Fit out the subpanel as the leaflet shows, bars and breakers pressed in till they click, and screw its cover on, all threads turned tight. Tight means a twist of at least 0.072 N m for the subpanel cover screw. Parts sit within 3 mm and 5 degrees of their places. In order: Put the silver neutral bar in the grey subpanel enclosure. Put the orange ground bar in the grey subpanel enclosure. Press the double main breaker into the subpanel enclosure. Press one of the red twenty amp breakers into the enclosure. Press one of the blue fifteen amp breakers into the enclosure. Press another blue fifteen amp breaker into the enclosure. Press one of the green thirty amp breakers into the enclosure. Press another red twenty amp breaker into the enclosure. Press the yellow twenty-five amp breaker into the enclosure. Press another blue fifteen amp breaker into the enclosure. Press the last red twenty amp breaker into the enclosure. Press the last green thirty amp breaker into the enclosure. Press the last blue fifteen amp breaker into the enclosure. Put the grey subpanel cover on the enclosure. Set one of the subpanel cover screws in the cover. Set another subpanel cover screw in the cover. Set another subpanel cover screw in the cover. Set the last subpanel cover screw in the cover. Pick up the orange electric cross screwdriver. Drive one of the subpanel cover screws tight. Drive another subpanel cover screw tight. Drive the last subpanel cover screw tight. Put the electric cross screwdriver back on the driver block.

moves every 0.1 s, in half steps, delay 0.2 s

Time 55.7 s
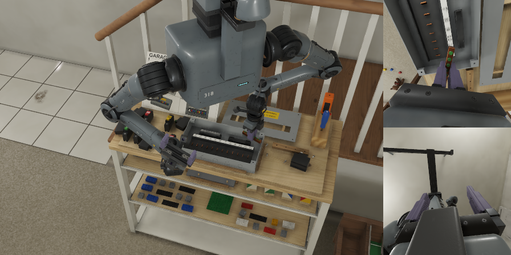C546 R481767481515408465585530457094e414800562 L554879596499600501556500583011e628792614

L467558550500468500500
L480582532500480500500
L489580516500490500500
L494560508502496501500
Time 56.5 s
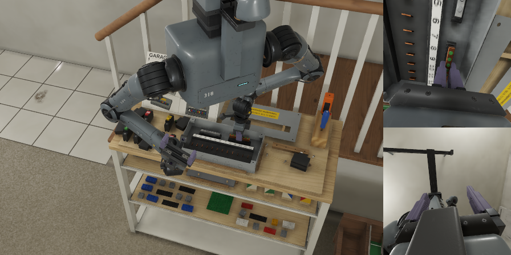C546 R481767481515408465585530457094e414800562 L545900609500600500532500595011e616799617

hold
hold
hold
L500500500506500495500
L500500500514500488500e484518489
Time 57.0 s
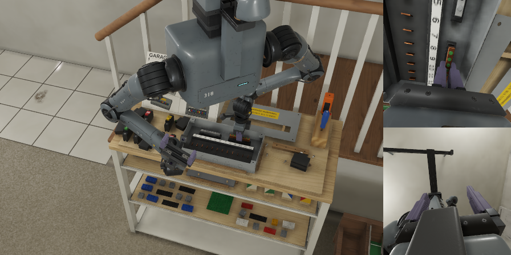C546 R481767481515408465585530457094e414800562 L545900609500600500532500595011e616799617

L500500500516500487500
L503502500514500488500
L504506501509500491500
L500508500
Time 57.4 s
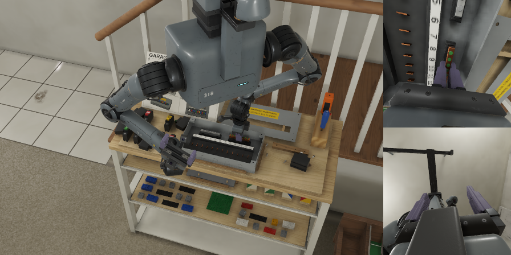C546 R481767481515408465585530457094e414800562 L545900609507599508532490594011e614801616

L497506500
L494502501
L497504500503498507500
L500506500505498511500
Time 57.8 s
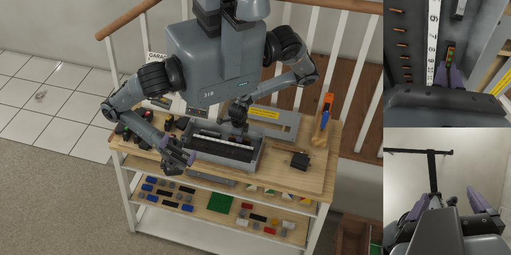C546 R481767481515408465585530457094e414800562 L545902609510599512531485594011e611803615

L500504500501500508500
L498502499
L500502497
L498504496
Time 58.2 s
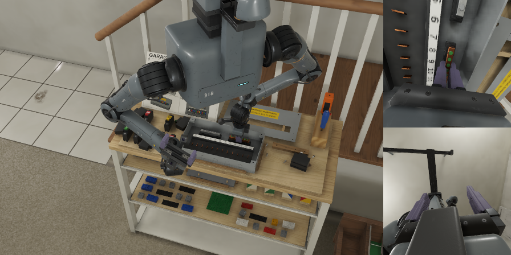C546 R481767482515408465585530457094e414800562 L545903609504599513531486594011e614800618

L500504497493500503500
L501504498487500505500
L501504498484500506500
L501504498484500506500
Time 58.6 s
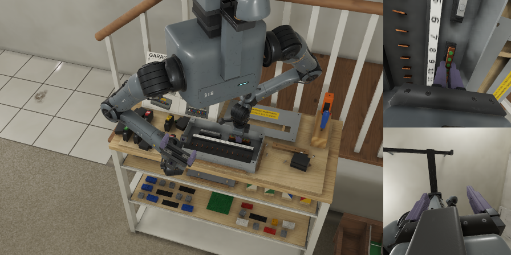C546 R481767482515408465585530457094e414800562 L545903609503600509531490594011e615799618

hold
hold
L498500499497500500500
hold
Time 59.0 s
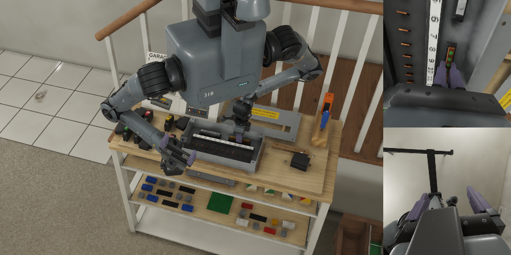C546 R481767482515408465585530457094e414800562 L545903609500600501532499595011e615799619

hold
L500510500500500500500
L500518500
L500518500
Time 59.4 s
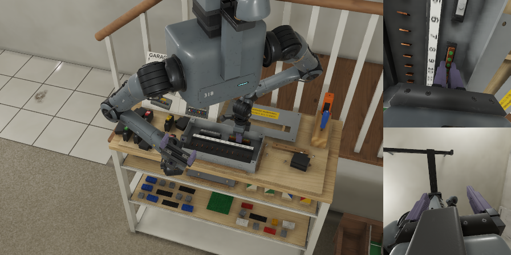C546 R481767481515408465585530457094e414800562 L545903609500600500532500595011e615799619

L500518500
hold
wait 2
L500514500
L500514500500500500511
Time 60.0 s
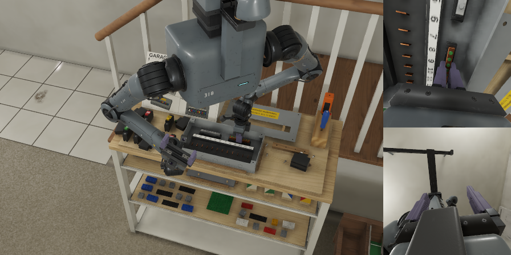C546 R481767481515408465585530457094e414800562 L545904609500600500531500595011e615799619

hold
hold
L498500499
hold
R500500500 L499500502500500500493
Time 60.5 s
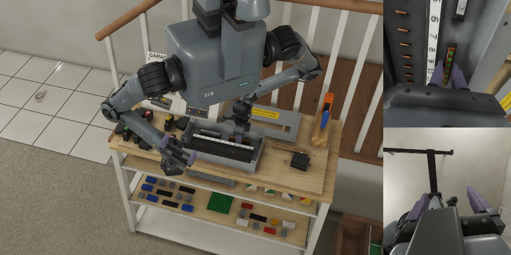C546 R481767481515408465585530457094e414800562 L545904609500600500532500595022e615799619

hold
hold
L500500500
hold
L500500500500500500507
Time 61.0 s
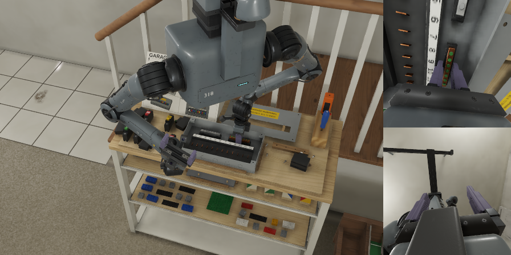C546 R481767481515408465585530457094e414800562 L545904609500600500531500595017e614799619

L502484501
L504460501500502500540
L510438497498506499540
L515426493497510498540
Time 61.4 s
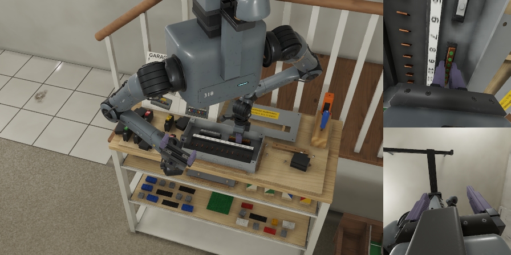C546 R481767481515408465585530457094e414800562 L545901609500600500532500595015e616797620

L531436487494520498540
L551458480490532498540e545472488
L571480469485542494537e554468479
L579494465483550493500
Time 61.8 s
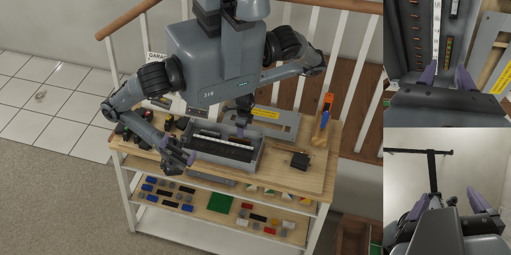C546 R481767481515408465585531457094e414800562 L549888608500600498540502592057e620793621

L580498466483552496500
L581500464483552496500
L581500464482552495500
L579500465483554496500
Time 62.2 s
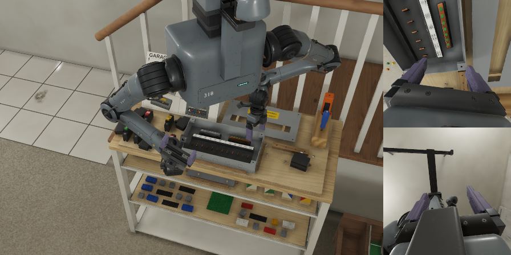C546 R481767481515408465585530457094e414800562 L568885600501599484574510567094e636780615

L579498468485554494500
L580498466486552492500
L576500468486552492500
L576500468486554492500
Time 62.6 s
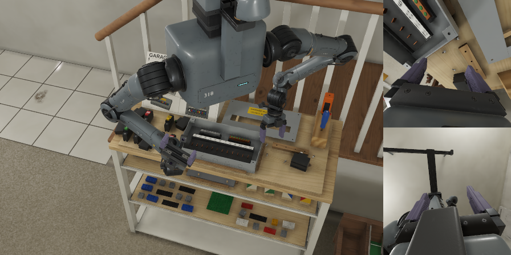C546 R481767481515408465585530457094e414800562 L586885592496596472595513530094e646766612

L576500468487554494500
L576500468487552494500
L572502470487550494500
L570506473489550492500
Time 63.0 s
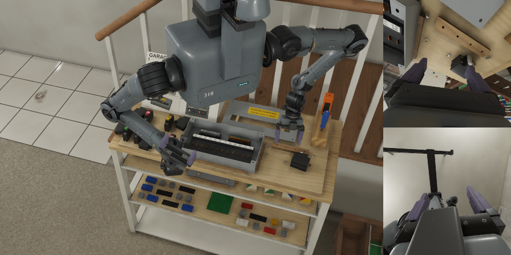C546 R481767481515408465585530457094e414800562 L601885586490593466599509493094e650757610

L555512477490540493500
L536518486492526497500
L517516493496512499500
hold
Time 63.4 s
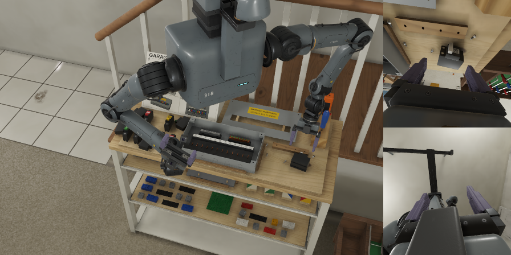C546 R481767481515408465585530457094e414800562 L616887580481591463590501456094e651752609

L500502500
hold
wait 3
L495514494
L492532487501500498500
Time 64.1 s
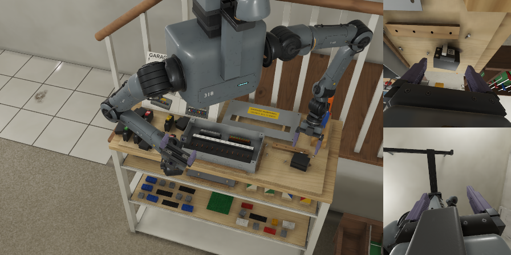C546 R481767481515408465585530457094e414800562 L618888579480590462588500453094e651752609

L488542482
L489544480
L492538484
L494530488
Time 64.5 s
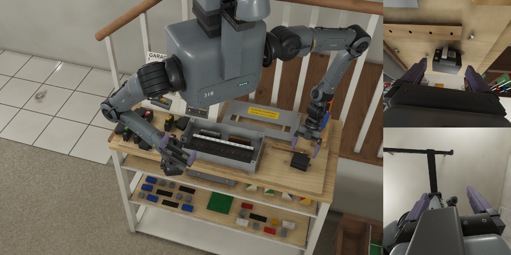C546 R481767481515408465585530457094e414800562 L616894577481591463588500453094e651758607

L496516495
hold
hold
L500500500502502501500
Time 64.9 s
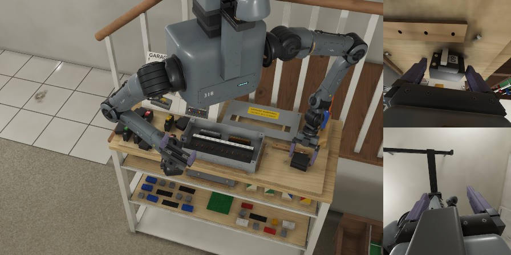C546 R481767481515408465585530457094e414800562 L615901574481591463588500453094e649765606

hold
L501500498500500500500
L500500500500500500460
L500500500500500500460
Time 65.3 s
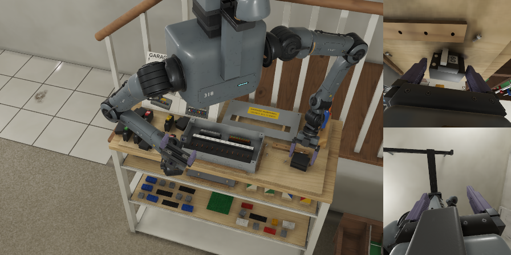C546 R481767481515408465585530457094e414800562 L615901574480591463588500452094e649765606

L500500500500500500460
hold
L500500500500500500460
L500500500500500500490
L500500500500500500490
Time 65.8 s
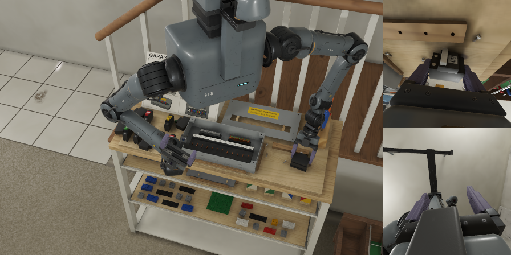C546 R481767481515408465585530457094e414800562 L615901574480591463588500452076e649765606

L500500500500500500490
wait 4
L497474500
L497442500500498500500
L496414502502496501500
L485396504505494506500
L463404508511488512500
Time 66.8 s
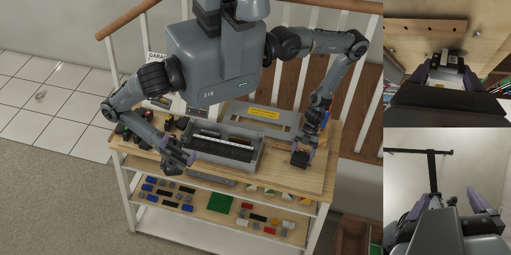C546 R481767481515408465585530457094e414800562 L614892574480591464589501453076e651755608

L439426514519482518500
L413458522527474524500
L397482525531466529500
L388494527534464531500
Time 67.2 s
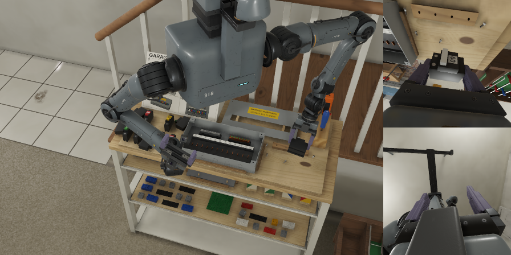C546 R481767481515408465585530457094e414800562 L604874577475593472592515465076e652742610

L388498527536466532500
L390498528536466532500
L390496528537466531500e495558482
L388496527538466529500
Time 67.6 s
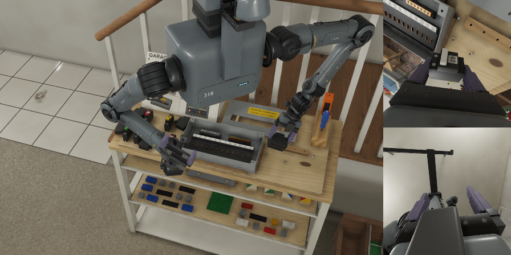C546 R481767481515408465585530457094e414800562 L579873583458590487591542498076e652751608

L388496524538466526500
L386494530542468524500
L387494528546470522500
L388494527548472519500
